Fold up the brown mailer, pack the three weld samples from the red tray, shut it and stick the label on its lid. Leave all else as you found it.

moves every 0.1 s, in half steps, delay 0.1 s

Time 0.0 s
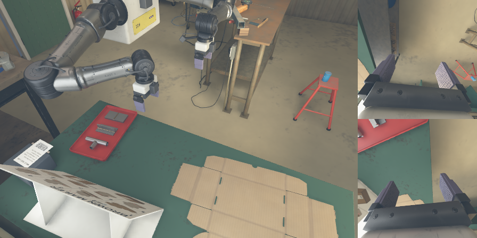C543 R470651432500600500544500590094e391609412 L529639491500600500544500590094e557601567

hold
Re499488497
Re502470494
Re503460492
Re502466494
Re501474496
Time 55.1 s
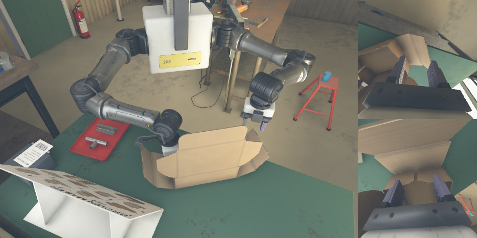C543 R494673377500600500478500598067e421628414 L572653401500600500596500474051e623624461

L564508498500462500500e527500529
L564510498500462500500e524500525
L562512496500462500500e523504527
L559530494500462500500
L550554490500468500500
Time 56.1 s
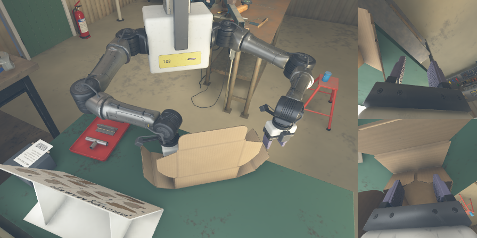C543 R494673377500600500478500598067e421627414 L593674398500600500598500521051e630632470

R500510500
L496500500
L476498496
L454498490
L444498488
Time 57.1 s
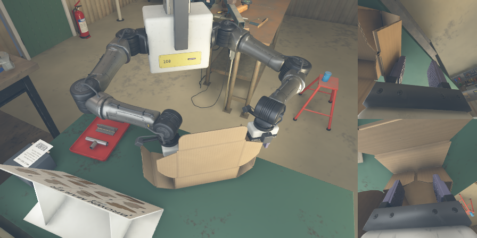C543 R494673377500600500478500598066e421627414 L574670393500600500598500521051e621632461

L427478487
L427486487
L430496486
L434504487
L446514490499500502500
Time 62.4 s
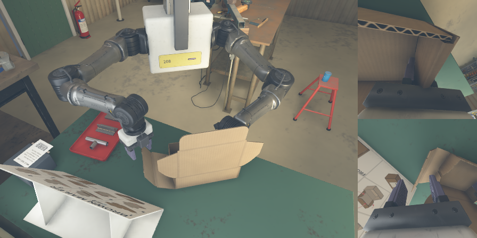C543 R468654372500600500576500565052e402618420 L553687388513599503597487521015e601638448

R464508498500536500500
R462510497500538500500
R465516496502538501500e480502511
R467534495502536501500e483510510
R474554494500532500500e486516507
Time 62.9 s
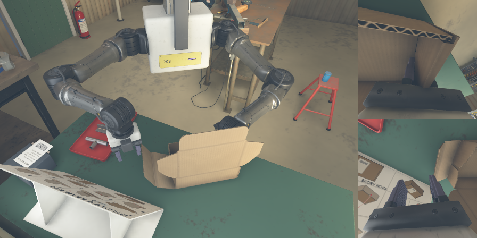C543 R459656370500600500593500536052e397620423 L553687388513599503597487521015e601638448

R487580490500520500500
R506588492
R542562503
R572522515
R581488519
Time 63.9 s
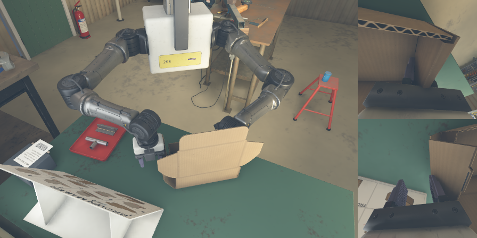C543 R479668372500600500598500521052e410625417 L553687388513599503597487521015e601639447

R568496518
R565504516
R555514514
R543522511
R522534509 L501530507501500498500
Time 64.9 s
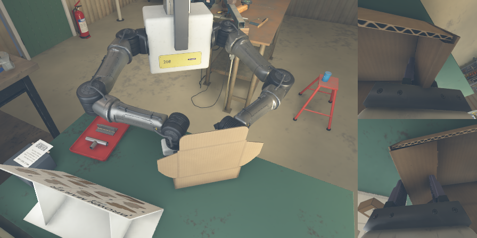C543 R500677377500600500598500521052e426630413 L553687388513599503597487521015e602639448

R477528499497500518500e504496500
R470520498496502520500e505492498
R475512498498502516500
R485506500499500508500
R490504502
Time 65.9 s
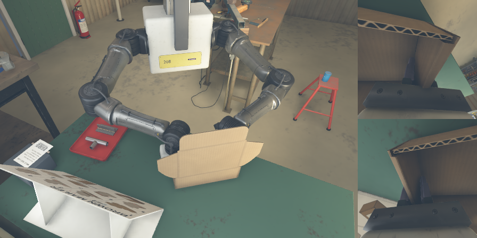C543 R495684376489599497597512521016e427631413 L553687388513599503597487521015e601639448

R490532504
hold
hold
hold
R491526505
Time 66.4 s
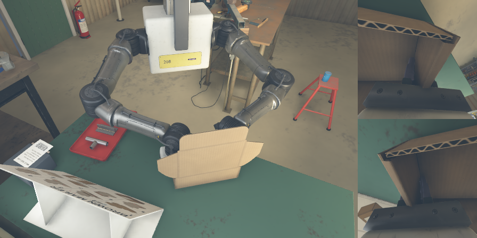C543 R495687375488599497597512521015e427632413 L553687388513599503597487521015e602639448

hold
hold
hold
hold
R491528505
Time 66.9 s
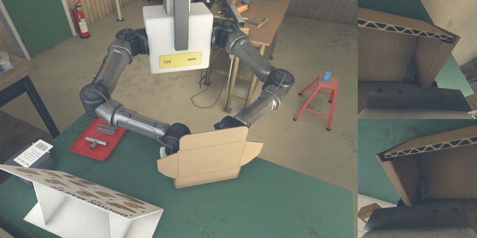C543 R495687375488599497597513521016e427632413 L553687388513599503597487521015e602639448

R491530505
hold
hold
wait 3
R497512503502498494519 L500512506500500506519e510498506
R501498503503498488500 L500496506497500512500
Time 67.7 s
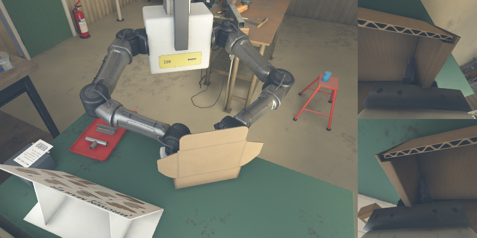C543 R495687375488599497597512521015e427632413 L553687388512599503597487521015e602639448

R501494503 L500492504498500510500
R499490502500500496500 L501490503
R499456502500500494500 L497458501498500504500
R501416503501500492500 L497420503497500507500
R500394504502500490500 L496402505499500508500
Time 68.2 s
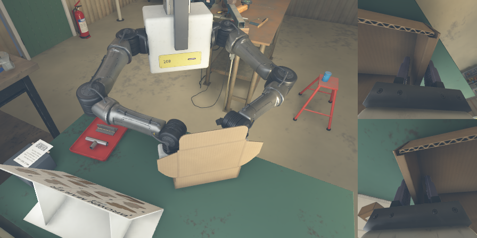C543 R495680376495600499598505521034e425631413 L552680389505600501598495521034e604637449

R501400507501500492500e487452501 L498406516500500504506e508478501
R500438504 L490422544502500496500e514458504
R499480502501500498500 L486440570502500490500e522442509
Re498496499 L484454584504500484500e521420511
L487464583505500483500e515424511
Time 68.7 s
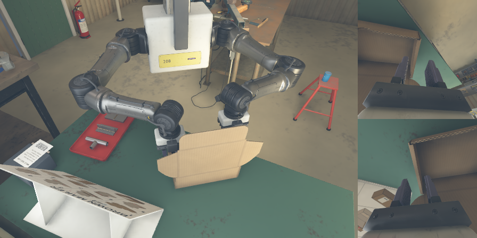C543 R495663377501600500598500521034e422622413 L550659399507600501598493521040e609625450

R500502500 L490480554
L495492522502500496500
hold
hold
hold
hold
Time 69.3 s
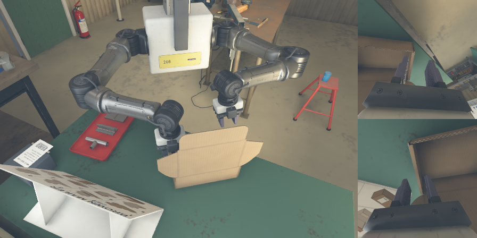C543 R495663377500600500598500521034e422622413 L548655409514599503597486521040e610615451

hold
R498504499
L500502500
hold
R500500500
hold
R500498500e502502501 Le500498500
R500492500e502496501 L500494500e500492500
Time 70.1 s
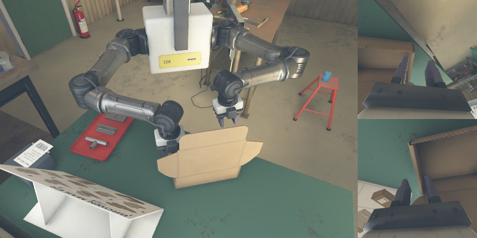C543 R495664377500600500598500521034e422622413 L548655409513599503597486521040e610616451

R500484500e502484501 L501484498e498482499
R500474500e502474501 L501472498e498474499
R500464500e500466500 L500464500e500466500
R500456500e502460501 L500456500e500458500
R500450500e503454499 L500450500e498452499
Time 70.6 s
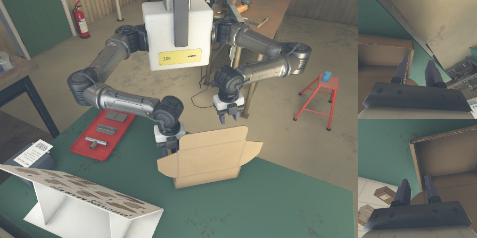C543 R495658377500600500598500521034e422617413 L548650409513599503597486521040e610610451

R500454500e503456499 L500454500e498456499
R500460500e503460499 L500460500e498462499
R500468500e502466501 L500468500e500468500
R500468500e502468501 L500468500e500468500
R500470500e502470501 L500470500e500468500
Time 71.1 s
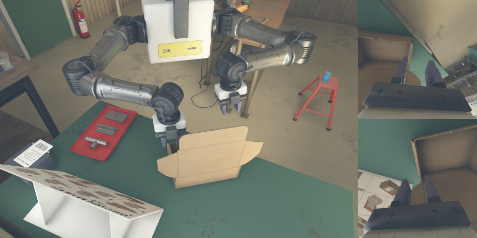C543 R495647377500600500598500521034e422606413 L548638409513599503597486521040e610599451

R500466500e502468501 L500468500e500468500
R500468500e502468501 L500468500e500468500
R500468500e502468501 L500468500e500468500
R500470500e502470501 L500470500e501468498
R500464500e502464501 L500464500e501462498
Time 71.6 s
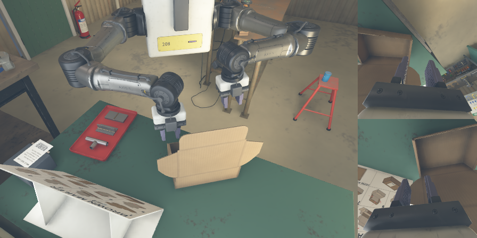C543 R495638377500600500598500521034e422598413 L548630409513599503597486521040e610591451

R500458500e502456501 L500456500e500456500
R500458500e500456500 L500458500e500458500
R500456500e500456500 L500458500e500460500
R500458500e502458501 L500460500e500460500
R500460500e502460501 L500460500e500460500
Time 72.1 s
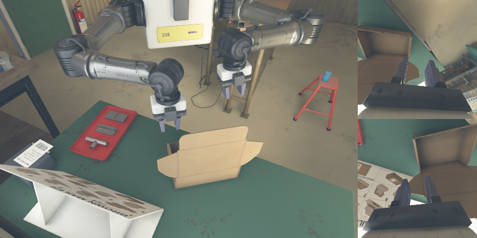C543 R495628377500600500598500521034e422587413 L548619409513599503597486521040e610580451

R500460500e502460501 L500460500e500458500
R500458500e500456500 L500458500e500456500
R500458500e500456500 L500458500e500458500
R500458500e500458500 L500458500e500458500
R500458500e502458501 L500458500e500458500
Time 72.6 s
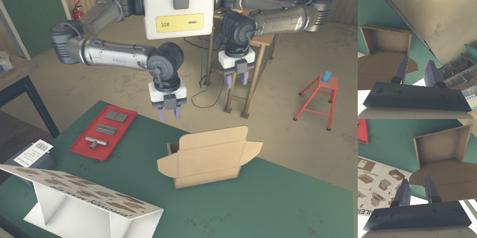C543 R495617377500600500598500521034e422576413 L548608409514599503597486521040e610569451

R500458500e502458501 L500458500e500456500
R500456500e502456501 L500454500e500456500
R500454500e500454500 L500454500e500454500
R500456500e500454500 L500456500e500456500
R500464500e500460500 L500464500e500460500
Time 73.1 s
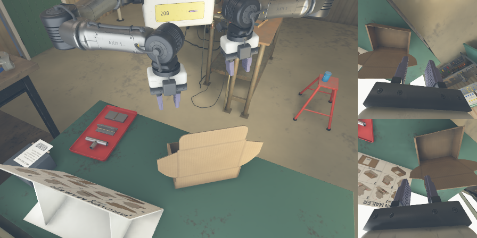C543 R495605377500600500598500521034e422564413 L548597409513599503597486521040e610557451

R500472500e500466500 L500474500e500466500
R500484500e500478500 L500484500e500478500
R500492500
hold
L500498500
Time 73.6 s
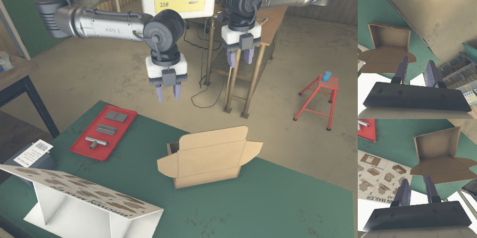C543 R495599377500600500598500521034e422557413 L548591409514599503597486521040e610550451

hold
hold
R473524528500488500540
R446550557500476500500
R431564573502472501500
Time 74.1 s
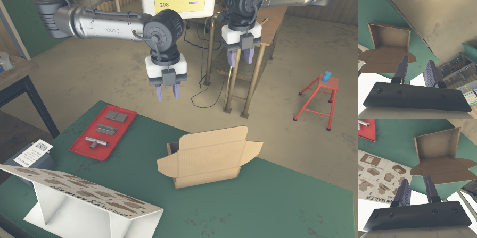C543 R494600379501600499597500524034e419558414 L548590408514599503597486521040e610550451

R434560570502472501500
R437560569500472500500
R437560569500472500500
R434560570502472501500e430518542
R434560570502472501500
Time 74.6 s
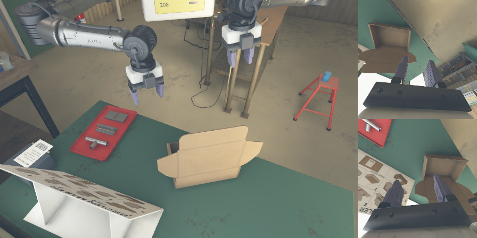C543 R476617397500600500588500548074e398567423 L548590409513599503597486521040e610550451

R435560568500472500500
R436562571500472500500
R437560569500472500500
R435560568502472501500
R435560568502472501500
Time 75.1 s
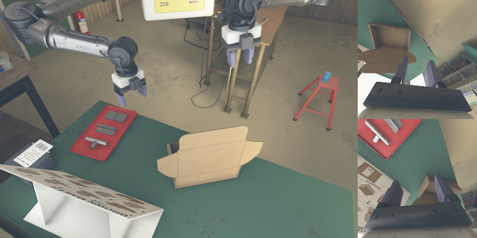C543 R458633415500600500572500569074e380571436 L548590409513599503597486521040e610550451

R434560570500472500500
R434560570500472500500
R434560570500472500500
R437560569500472500500
R437560569500472500500
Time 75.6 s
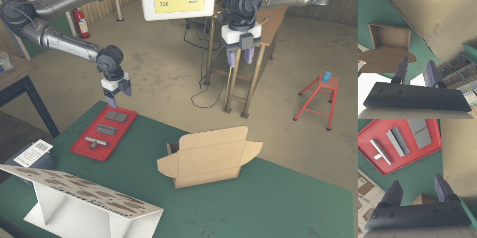C543 R441649433500600500552500586074e366574453 L548590409513599503597486521040e610550451

R441568562500476500500e474498546
R449580555499480502500e487506527
R468594534499486502500
R484596517502492501500
R496564505
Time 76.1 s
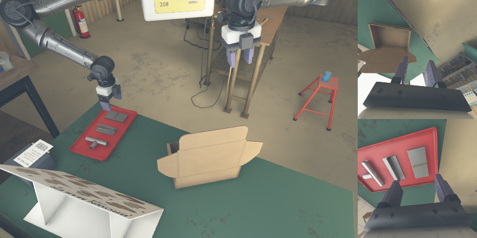C543 R427669448500600500533500594074e361576462 L548590409513599503597486521040e610550451

R497522501500500500500
R498502499
hold
R503504499
R503534503
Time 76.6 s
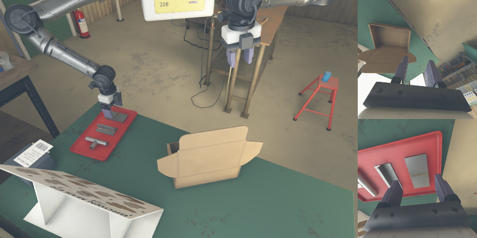C543 R426677449500600500532500595074e363580460 L548590409513599503597486521040e610550451

R504562506
R504556506
R504532502
R498514499
hold
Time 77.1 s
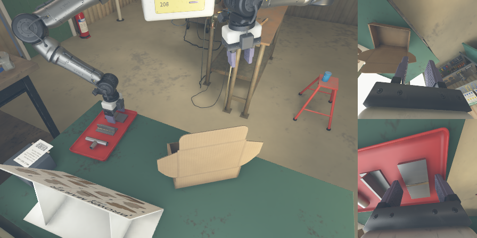C543 R427688450500600500532500595074e367586458 L548590409514599503597486521040e610550451

hold
R500498500500500500460
R500498500500500500460
R500500500500500500460
hold
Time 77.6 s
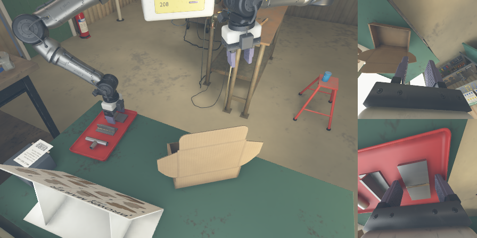C543 R426688450500600500532500595074e367587458 L548590409513599503597486521040e610550451

R500500500500500500460
R500500500500500500460
R500500500500500500460
R500500500500500500460
R500500500500500500490
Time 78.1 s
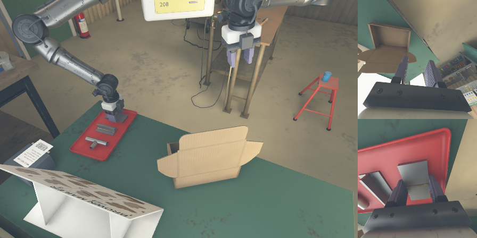C543 R427688450500600500532500595050e367587458 L548590409513599503597486521040e610550451

R500500500500500500490
R500500500500500500490
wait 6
R500498500
hold
hold
R501452498500502500500
R501406498500506500500
R502382494500512500500
R511388489500516500500
R538414471500522500500e502474484
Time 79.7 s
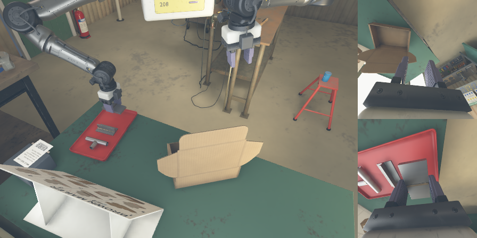C543 R427670449500600500538500593050e362579462 L548590409513599503597486521040e610550451

R565442449500526500500
R585472431500528500500
R590490429500526500500
R589500431500526500500
R588500430498526499500
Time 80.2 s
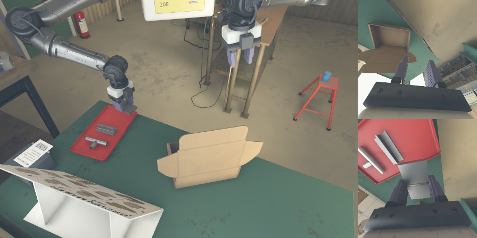C543 R446659435499600501558500581050e370580449 L548590409514599503597486521040e610550451

R588500429498526499500
R588498429500526500500e581522436
R590498429500526500500e584516440
R588498429498526499500
R588500430498526499500
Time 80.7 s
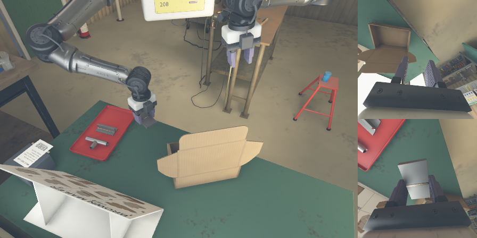C543 R470660417499600501576500565050e391587432 L548590408514599503597486521040e610550451

R588500430500526500500
R588498429500526500500
R590498429498526499500
R589498431498526499500e598508472
R588498430498526499500e601502475
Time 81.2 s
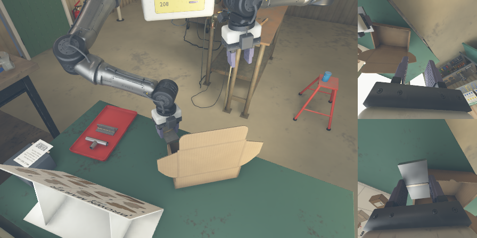C543 R493660399500600501589500545050e416592423 L548590409514599503597486521040e610550451

R587498428498526499500e605502481
R585504431500524500500e611504488 L500500500
R574524442500520500500
R556544454498516499500
R528536475
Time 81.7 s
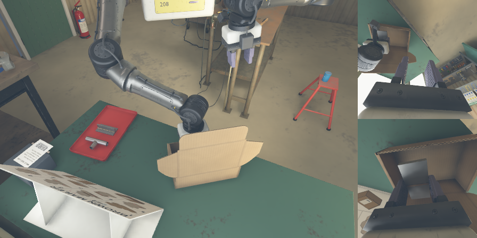C543 R515664382500600501597500525050e444594419 L548590409514599503597486521040e610550451

R508514490
hold
hold
R500534500500502500500
R500570500
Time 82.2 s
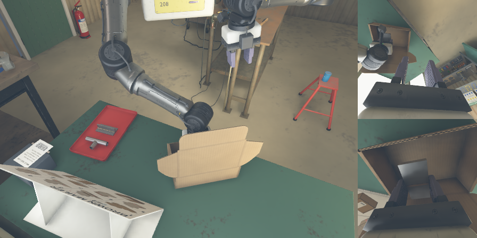C543 R518668380500600500597500522050e451596421 L548590409513599503597486521040e610550451

R499588502
R498582499
R499558497
R501536498500498500511
R501514498
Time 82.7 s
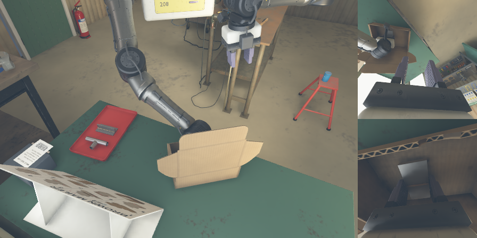C543 R517687380500600501598500522050e461605427 L548590409514599503597486521040e610550451

hold
hold
hold
hold
hold
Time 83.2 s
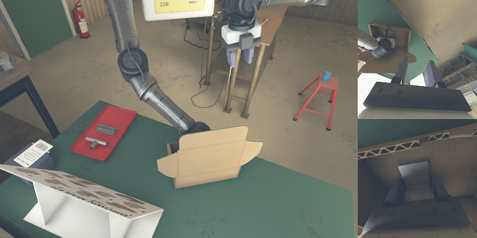C543 R517688380500600501597500522061e462606428 L548590409513599503597486521040e610550451

hold
R500454500e468476478
R500408500e442454463
R495384496
R487392501500498500513
R455422514500488500500
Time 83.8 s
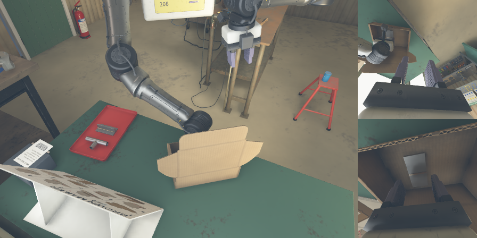C543 R517673380500600500598500522061e453599422 L548590408513599503597486521040e610550451

R418456520500478500500
R394482525502470501500e383482499
R391494528502468501500e387482507
R390500530500468500500e390484515
R388500529500470500500e393484523
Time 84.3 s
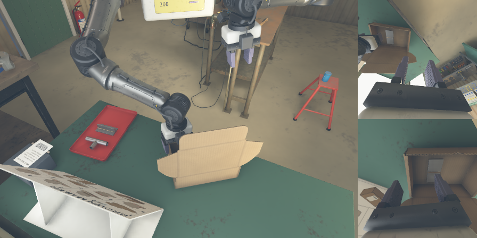C543 R497662385500600500591500541074e427592420 L548590409513599503597486521040e610550451

R388500529502470501500e397482528
R391500528502468501500e403478531
R391500528500468500500
R393500527500470500500
R391500528500470500500
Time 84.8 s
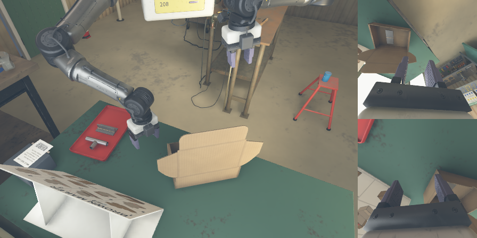C543 R468662392500600500576500565074e400587427 L548590409513599503597486521040e610550451

R393500529500468500500
R391500528502468501500
R393500527502470501500
R391500528500470500500
R393502529500470500500e439466557
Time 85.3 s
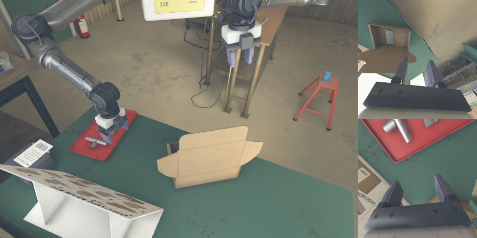C543 R439662399500600500554500584074e378581441 L548590409513599503597486521040e610550451

R395512528499470502500
R404528523500472500500
R434562518500480500500
R466584510500490500500
R490564504
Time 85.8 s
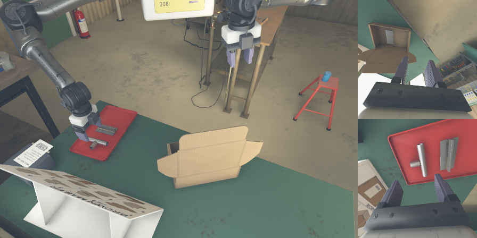C543 R414668405500600500532500595074e366576453 L548590409513599503597486521040e610550451

hold
hold
hold
hold
hold
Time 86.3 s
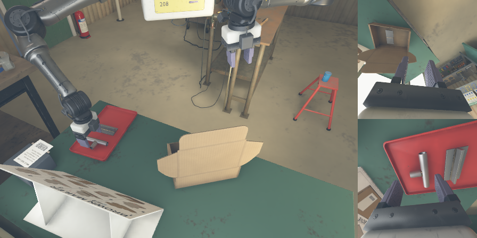C543 R413676406500600500531500595074e368580452 L548590409513599503597486521040e610550451

R501500498
hold
R503500499
hold
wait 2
R500534504500502500500
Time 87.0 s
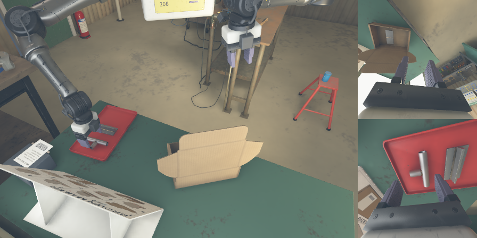C543 R413676405500600500531500595074e368580452 L548590409513599503597486521040e610550451

R501564509
R502562510502502501500
R501534503
R499512497
hold
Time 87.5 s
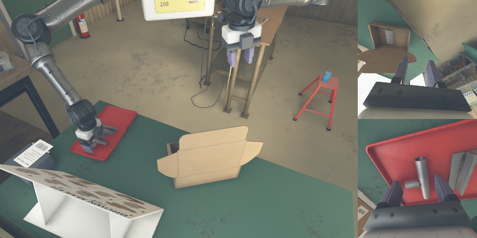C543 R413687407500600501532499595074e372586450 L548590409514599503597486521040e610550451

hold
R499500502500500500460
R497500501500500500460
R500500500500500500460
hold
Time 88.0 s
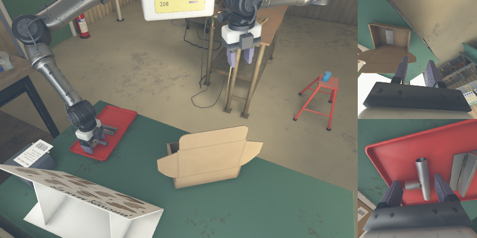C543 R413687407500600501532499595074e372586450 L548590409513599503597486521040e610550451

hold
R500500500500500500460
R500500500500500500460
R500500500500500500490
R500500500500500500490
